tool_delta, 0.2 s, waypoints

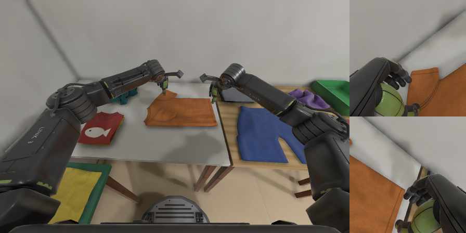R 206 431 516, 0 100 0, 7 0 100, 42, tips 15 19 125, 21 75 126, 4 75 126, -13 76 122, -28 78 109. L -57 426 583, 1 99 10, -7 10 -99, 42, tips 15 -18 125, 21 -75 126, 4 -75 125, -13 -76 121, -27 -77 109. Base. Camera 1297, 0 75 66, 100 0 0

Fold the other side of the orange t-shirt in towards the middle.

R500500500500500500501t500500500i500500500m500500500r499499500l500500500 L500500500500500500501t500501500i500499499m500500500r500500500l500500500 B501500500
